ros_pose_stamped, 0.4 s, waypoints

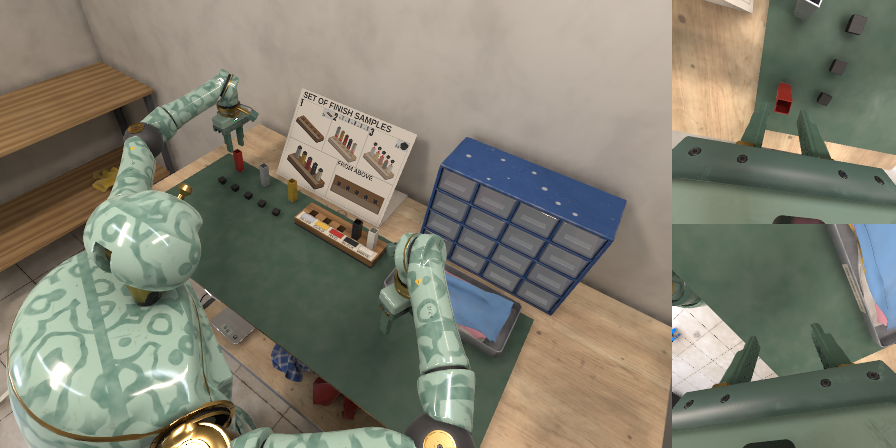R 505 -162 162, -1 0 -100, 100 0 -1, 66. L 463 640 118, 1 0 -100, -93 -37 -1, 36. Base. Camera 137 -433 884, 40 57 -72, 85 -53 5
right_pose: {position: {x: 0.5051, y: -0.1618, z: 0.1618}, orientation: {x: -0.709, y: -0.706, z: 0.001, w: 0.002}}
right_gripper: {position: 0.0663}
left_pose: {position: {x: 0.4635, y: 0.6404, z: 0.1179}, orientation: {x: -0.829, y: 0.560, z: -0.002, w: 0.004}}
left_gripper: {position: 0.0363}
base: {forward: 0.0000, left: 0.0000, turn_left: 0.000}

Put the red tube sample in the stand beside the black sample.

right_pose: {position: {x: 0.5053, y: -0.1621, z: 0.1616}, orientation: {x: -0.709, y: -0.706, z: 0.001, w: 0.002}}
left_pose: {position: {x: 0.4654, y: 0.6385, z: 0.0907}, orientation: {x: -0.829, y: 0.560, z: -0.004, w: 0.002}}
base: {forward: 0.0000, left: -0.0001, turn_left: 0.000}
